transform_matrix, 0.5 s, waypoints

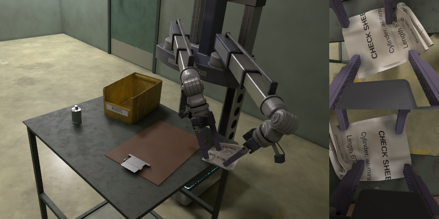R 632 538 16, 0 51 -86, 100 -1 0, 64. L 607 611 17, 0 -52 -85, -100 0 0, 79. Camera 1398 955 623, -67 -58 -47, -68 72 9
right matrix: 0.011 1.000 0.001 0.632 0.860 -0.010 0.510 0.538 0.510 -0.005 -0.860 0.016; gripper: 0.064
left matrix: 0.003 -1.000 0.003 0.607 -0.853 -0.004 -0.521 0.611 0.521 -0.001 -0.853 0.017; gripper: 0.079

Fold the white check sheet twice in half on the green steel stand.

right matrix: 0.010 1.000 0.000 0.632 0.863 -0.008 0.505 0.541 0.505 -0.005 -0.863 0.015
left matrix: 0.003 -1.000 0.002 0.608 -0.871 -0.003 -0.491 0.613 0.491 0.000 -0.871 0.012
